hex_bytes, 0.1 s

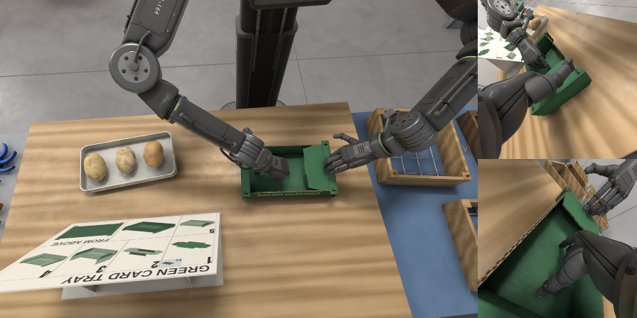R 119 731 250, -4 100 -6, 100 4 0, 60, tips 13 -11 103, 13 88 104, 5 37 63, -8 34 56, -18 32 50. L 321 666 266, 13 99 0, 99 -13 7, 19, tips 74 -63 60, 17 -95 102, 4 -93 103, -10 -90 102, -25 -88 85. Base. Camera 745, 2 93 37, 100 -2 0

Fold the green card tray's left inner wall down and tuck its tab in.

8008008008008008006FC800800800800800800800800800800800800800800800800800800800800800F3D80080080080A85782C800800800800800800800800800800800800
